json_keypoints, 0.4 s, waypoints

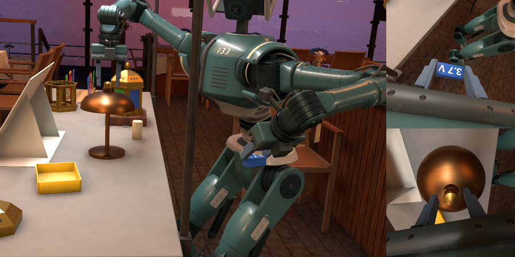R 421 -144 241, 1 0 -100, -98 17 -1, 48. L 232 455 172, 2 -75 -66, -100 -3 1, 51. Base. Camera 816 1340 485, -42 -88 -24, -91 41 6
{"right": {"points": [420.4, -143.6, 361.2, 454.7, -149.9, 241.4, 387.5, -138.1, 241.0]}, "left": {"points": [229.8, 544.8, 251.8, 196.3, 454.1, 172.4, 267.0, 456.1, 171.8]}, "base": [0.0, 0.0, 0.000]}

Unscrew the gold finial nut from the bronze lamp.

{"right": {"points": [420.4, -143.3, 361.1, 431.2, -145.4, 241.2, 411.0, -142.0, 241.1]}, "left": {"points": [229.7, 544.8, 251.9, 201.2, 454.3, 172.5, 261.9, 456.0, 172.0]}, "base": [-0.1, 0.2, 0.000]}
